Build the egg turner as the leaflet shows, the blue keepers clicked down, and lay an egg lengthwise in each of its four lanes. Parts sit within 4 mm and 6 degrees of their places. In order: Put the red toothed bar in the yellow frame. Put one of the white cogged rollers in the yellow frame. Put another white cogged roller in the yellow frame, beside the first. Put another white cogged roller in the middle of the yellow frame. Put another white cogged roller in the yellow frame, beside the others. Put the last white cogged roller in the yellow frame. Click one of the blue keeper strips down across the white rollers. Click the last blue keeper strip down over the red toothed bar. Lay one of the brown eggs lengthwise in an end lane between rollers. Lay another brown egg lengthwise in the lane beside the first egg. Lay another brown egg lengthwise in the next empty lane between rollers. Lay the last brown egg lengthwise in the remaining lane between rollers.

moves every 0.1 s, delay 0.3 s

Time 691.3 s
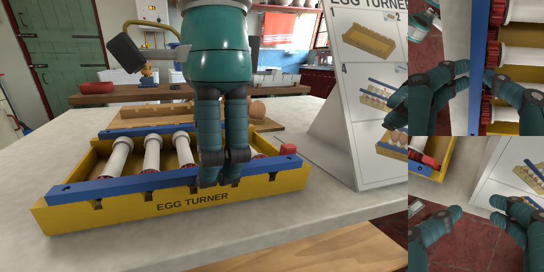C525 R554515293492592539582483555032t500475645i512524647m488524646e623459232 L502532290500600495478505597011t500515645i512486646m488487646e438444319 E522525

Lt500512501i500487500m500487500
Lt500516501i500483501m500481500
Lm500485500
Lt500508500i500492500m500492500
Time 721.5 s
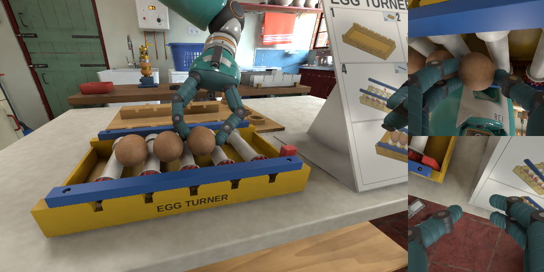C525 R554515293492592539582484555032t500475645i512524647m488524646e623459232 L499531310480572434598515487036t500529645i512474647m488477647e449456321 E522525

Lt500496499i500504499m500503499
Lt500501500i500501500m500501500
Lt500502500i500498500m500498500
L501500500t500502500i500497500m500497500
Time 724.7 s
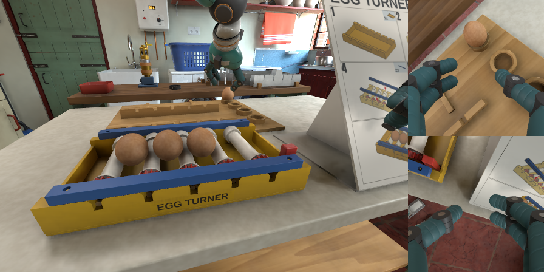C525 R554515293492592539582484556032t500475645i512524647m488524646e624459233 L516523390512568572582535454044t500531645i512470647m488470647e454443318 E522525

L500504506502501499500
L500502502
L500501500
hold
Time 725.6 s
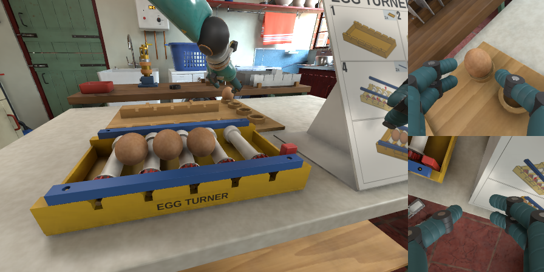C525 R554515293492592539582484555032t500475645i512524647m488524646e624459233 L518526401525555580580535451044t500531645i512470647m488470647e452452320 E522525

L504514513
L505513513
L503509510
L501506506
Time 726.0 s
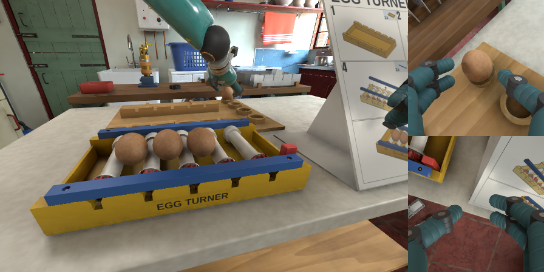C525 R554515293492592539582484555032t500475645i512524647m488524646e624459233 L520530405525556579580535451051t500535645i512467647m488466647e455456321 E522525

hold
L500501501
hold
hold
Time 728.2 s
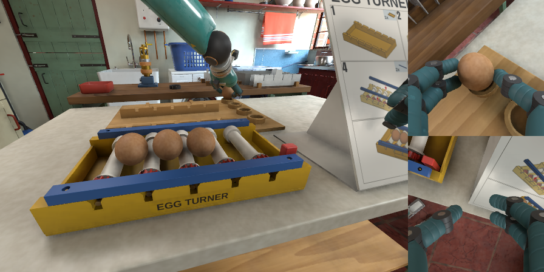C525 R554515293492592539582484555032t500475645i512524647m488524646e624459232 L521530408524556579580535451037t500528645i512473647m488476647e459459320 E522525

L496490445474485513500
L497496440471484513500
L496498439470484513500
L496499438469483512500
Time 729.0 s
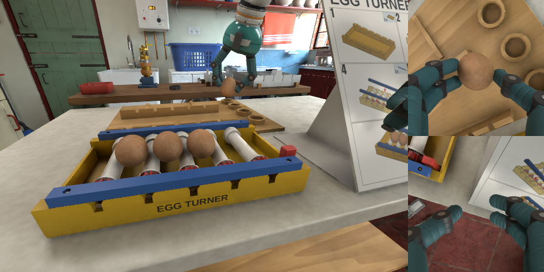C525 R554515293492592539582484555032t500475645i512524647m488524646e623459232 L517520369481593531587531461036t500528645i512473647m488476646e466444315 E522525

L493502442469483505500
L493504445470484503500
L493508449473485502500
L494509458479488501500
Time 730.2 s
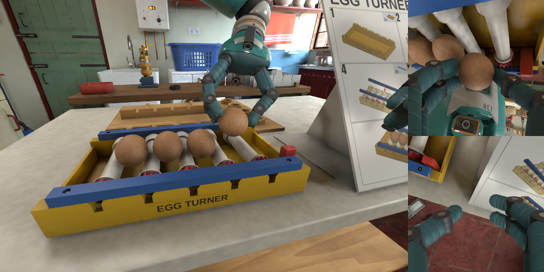C525 R554515293492592539582484555032t500475645i512524647m488524646e623459232 L511524313479572434598515485036t500528645i512473647m488476646e461458319 E522525

L500505500
L499509499499499500500
L499512499498499500500e503507501
L500513500e504506500
L501512501
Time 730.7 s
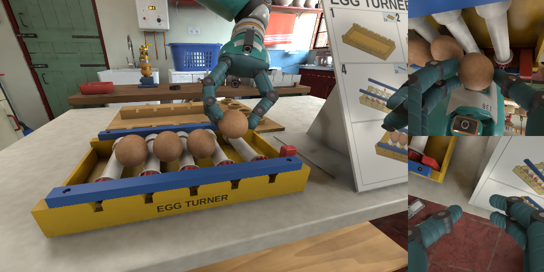C525 R554515293492592539582483555032t500475645i512524647m488524646e623459232 L511525313480572433598514486036t500528645i512473647m488476646e461459319 E522525

L500507500
L500504500
L500502500
hold
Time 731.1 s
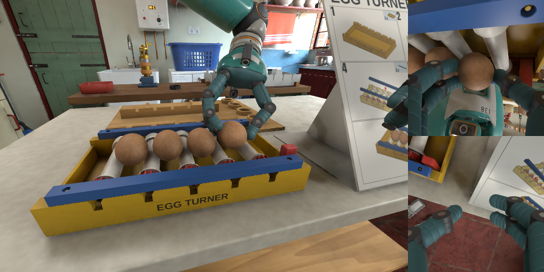C525 R554515293492592539582484555032t500475645i512524647m488524646e623459232 L511530313480570432598514486036t500528645i512473647m488476646e462461320 E522525

hold
hold
Lt500495499i500504500m500503500
Lt500499500i500501500m500500501
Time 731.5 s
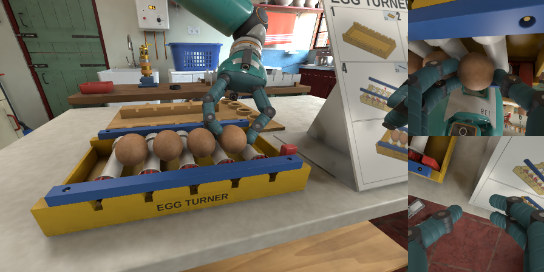C525 R554515293492592539582483555032t500475645i512524647m488524646e623459232 L511531313480570432598514486036t500528645i512473647m488476646e462462320 E522525

Lt500502500i500499500m500499500
Lt500503500i500497500m500497500
hold
hold
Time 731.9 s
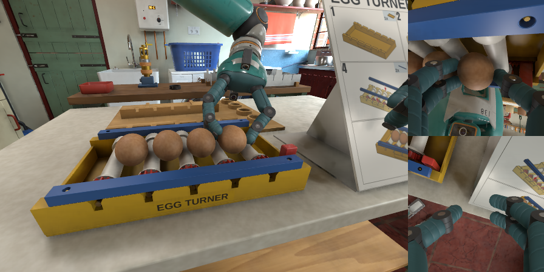C525 R554515293492592539582484555032t500475645i512524647m488524646e623459232 L511531313480570432598514486038t500528646i512472647m488475647e462462320 E522525

Lm500497500
hold
L500499500
L500498500
L501497500
L501495500
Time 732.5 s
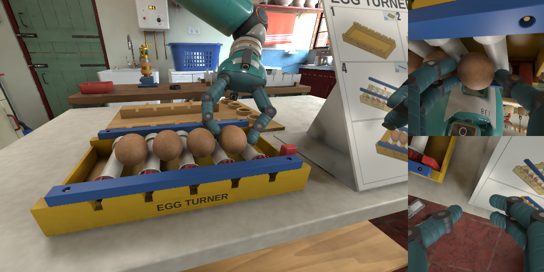C525 R554515293492592539582484555032t500475645i512524647m488524646e623459232 L511531313480570432598514486044t500531646i512470647m488472647e462462320 E522525

L500494500
L500493500
L498488499
L494480496
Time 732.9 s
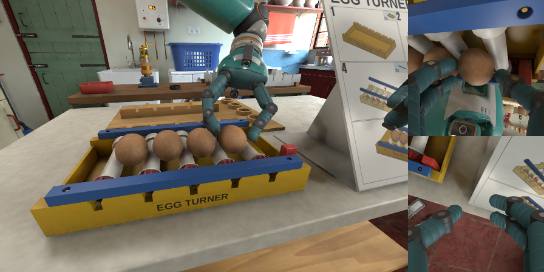C525 R554515293492592539582484555032t500475645i512524647m488524646e623459232 L511529313480570432598514486044t500531646i512470647m488471647e462461320 E522525

L488471492
L480464488
L474460485
L471460483e464468495
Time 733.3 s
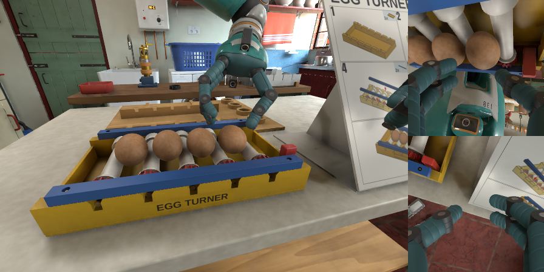C525 R554515293492592539582484555032t500475645i512524647m488524646e623459232 L510523312480571432598514486044t500531646i512470647m488470647e460457320 E522525

L474466484
L479473487
L485481491
L491489495
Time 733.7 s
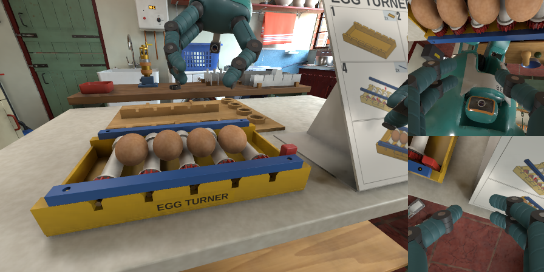C525 R554515293492592539582484555032t500475645i512524647m488524646e624459232 L499506305481571432598514487044t500531646i512470647m488470647e446445319 E522525

L496495498
hold
hold
L500500500
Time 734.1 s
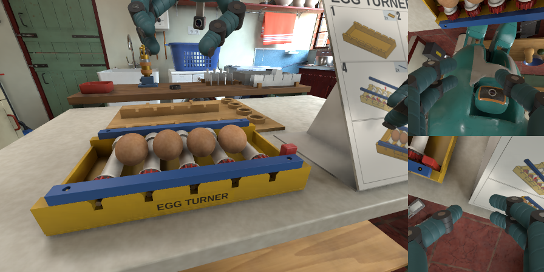C525 R554515293492592539582484555032t500475645i512524647m488524646e624459232 L493499302481571432598514487044t500531646i512470647m488470647e437439317 E522525

hold
hold
hold
hold
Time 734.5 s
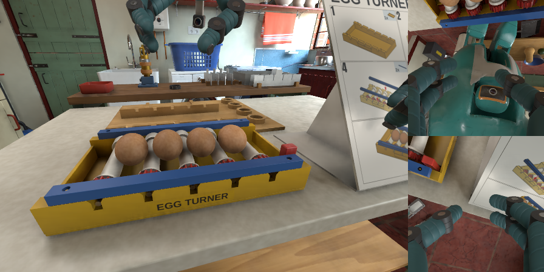C525 R554515293492592539582484555032t500475645i512524647m488524646e624459232 L493499301481570432598514486044t500531646i512470647m488470647e437439317 E522525

hold
hold
hold
hold
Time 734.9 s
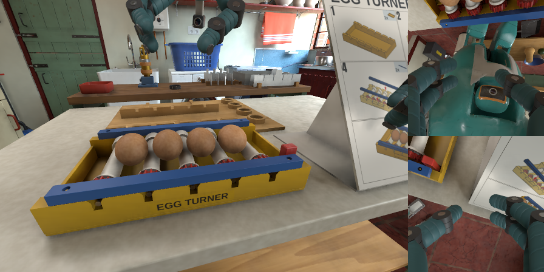C525 R554515293492592539582483555032t500475645i512524647m488524646e623459232 L493499301481570432598514486044t500531646i512470647m488470647e437439317 E522525

done
